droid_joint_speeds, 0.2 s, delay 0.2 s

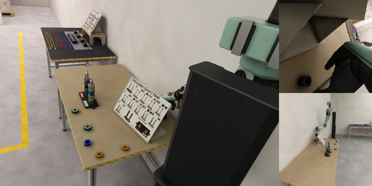R joints -50 22 76 22 -60 -70, 468 546 136, 41 12 -90, -29 96 -1, 39, tips 20 16 149, 19 96 150, 8 53 89, -14 49 79. Torso joints 787. Base. Camera -596 -134 947, 63 58 -51, 72 -68 13

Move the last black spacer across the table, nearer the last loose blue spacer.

[0.00, 0.07, -0.41, 0.18, 0.33, -0.38, 0.66, 0.000, 0.000, 0.000, 0.000, 0.000, 0.000, 0.000, 0.000, 0.000, 0.000, 0.000, 0.000, 0.000, 0.000, 0.000, 0.00]
